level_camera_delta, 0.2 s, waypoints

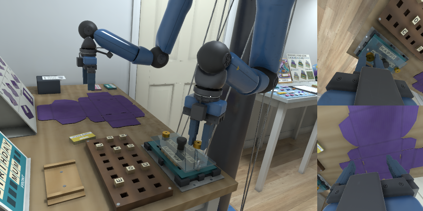R -281 257 936, 0 100 0, -47 0 88, 94. L 132 275 523, 0 100 0, -83 0 56, 25. Base. Camera 369, 3 33 94, 100 -9 0

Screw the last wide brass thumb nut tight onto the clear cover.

R500500500 L507509496500494500475
